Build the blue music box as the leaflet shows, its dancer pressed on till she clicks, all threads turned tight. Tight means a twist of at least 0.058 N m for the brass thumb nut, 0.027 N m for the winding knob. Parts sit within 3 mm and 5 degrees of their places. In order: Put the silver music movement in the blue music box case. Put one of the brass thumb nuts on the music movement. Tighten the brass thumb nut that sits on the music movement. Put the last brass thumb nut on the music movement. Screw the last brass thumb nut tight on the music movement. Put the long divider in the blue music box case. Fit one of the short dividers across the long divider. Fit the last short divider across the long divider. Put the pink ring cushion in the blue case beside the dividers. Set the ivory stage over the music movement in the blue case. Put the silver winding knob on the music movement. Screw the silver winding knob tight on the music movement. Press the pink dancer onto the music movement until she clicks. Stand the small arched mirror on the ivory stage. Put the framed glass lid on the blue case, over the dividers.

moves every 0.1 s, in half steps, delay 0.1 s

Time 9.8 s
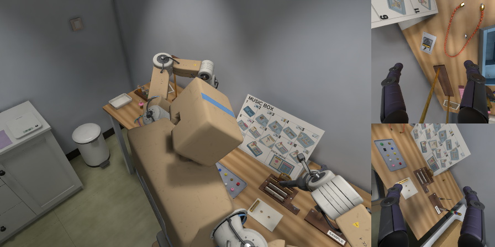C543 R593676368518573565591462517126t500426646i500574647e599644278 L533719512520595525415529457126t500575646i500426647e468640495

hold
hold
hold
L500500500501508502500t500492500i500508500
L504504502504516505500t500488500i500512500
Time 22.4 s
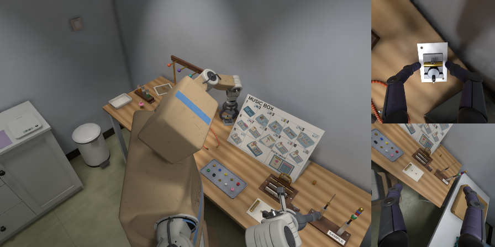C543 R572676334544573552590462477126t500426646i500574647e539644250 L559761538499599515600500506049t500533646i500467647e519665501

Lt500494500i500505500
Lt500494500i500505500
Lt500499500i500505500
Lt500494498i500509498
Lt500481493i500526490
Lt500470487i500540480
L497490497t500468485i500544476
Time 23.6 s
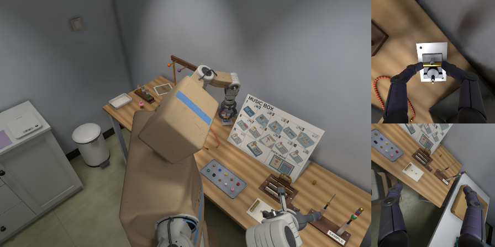C543 R572676334544573552590462477126t500426646i500574647e539644250 L554756535499599516600500503033t500524645i500474646e510661505

L431446404497526503500
L447438395496528501500
L468436393494530502500
Re501500502 L490444403495530504500e509476498
L504446407495530504500e532458491
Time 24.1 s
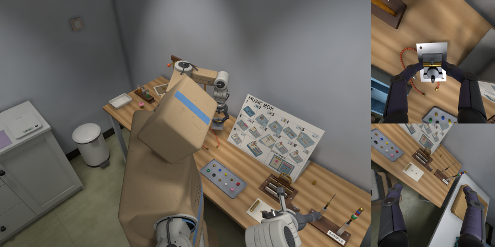C543 R572676334544573552590462477126t500426646i500574647e539644250 L540743511502599514598500480033t500524645i500474646e490658511

L519440402497532503500e552442484
L529438396495534504500e570436474
L542438390495538504500e584430462
L554440391497540503500e589430450
L562448394496540501500e588438440
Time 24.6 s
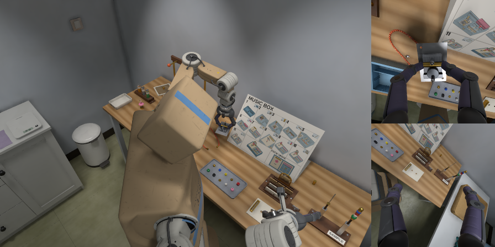C543 R572676334544573552590462477126t500426646i500574647e540644250 L547728484505599510587501450033t500524645i500474646e503644507

L569452396496538501500
L576458398496538501500
L580468400497538500500
L583486400497536500500
L581504401497534497500
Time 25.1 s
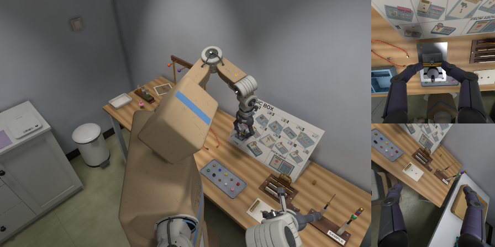C543 R572676334544573552590462477126t500426646i500574647e540644250 L566717457507600507564501423033t500524645i500474646e526631488

L559540421497528497500
L533576443497526497500
L504586470499520498500
L484574493499514498500
L477552504497508497500
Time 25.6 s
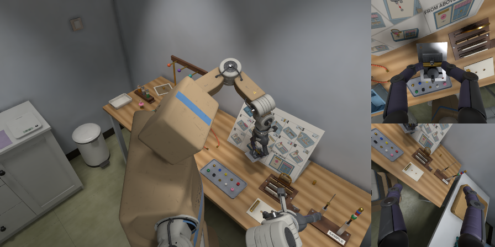C543 R572676333544573552590462477126t500426646i500574647e539644250 L579730438508600504542500409033t500524645i500474646e541638472

L478536505499506498500
L488516505
L496502501
hold
hold
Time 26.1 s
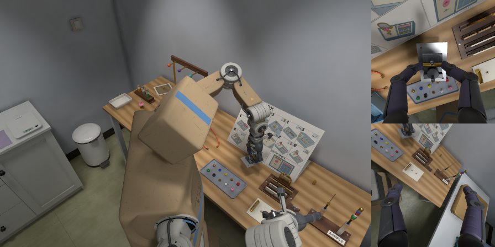C543 R572676333544573552590462477126t500426646i500574647e539644250 L576739439509600503538499407033t500524645i500474646e542643475

hold
hold
L497498503
hold
L497498503
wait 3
B500501504
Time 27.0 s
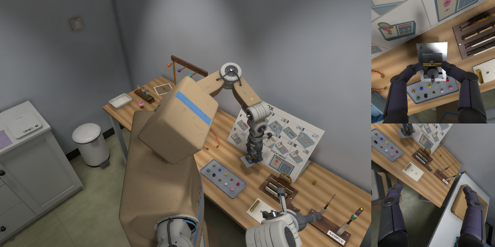C543 R572676333544573552590462477126t500426646i500574647e539644250 L576739440509600503538499407033t500524645i500474646e541643475

B500502512
B500503522
B500504532
B500506541
B500507549
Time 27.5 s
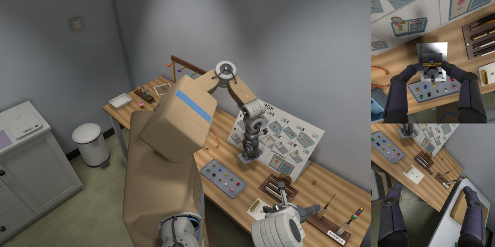C543 R574676340541573555591462483126t500426646i500574647e547644255 L571739447509600504543499410033t500524645i500474646e535643480

B500509558
B500510565
B499511571
B499511575
B500511578
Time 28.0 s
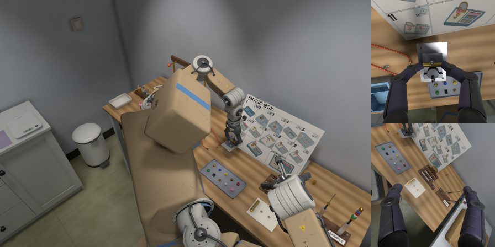C543 R577676367528573562593462503126t500426646i500574647e569644277 L551739470508600505562499422033t500524645i500474646e508643494

B500512581
B499512580
B499512581
B499511580
B500511577
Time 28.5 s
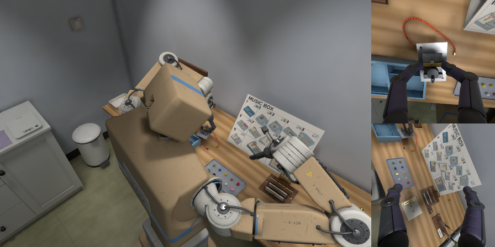C543 R572676403508573568588462530126t500426646i500574647e591644315 L517739494506600507583499444033t500524645i500474646e468643504

B500511573
B500510569
B499509563
B499509557
B500508550
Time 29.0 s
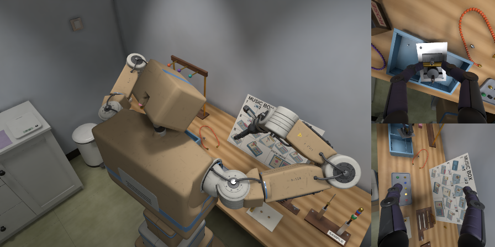C543 R559676432490573567576462553126t500426646i500574647e600644352 L481739505504600509595499468033t500524645i500474646e432643502

B500506540
B500504532
B500503522
B500502512
hold
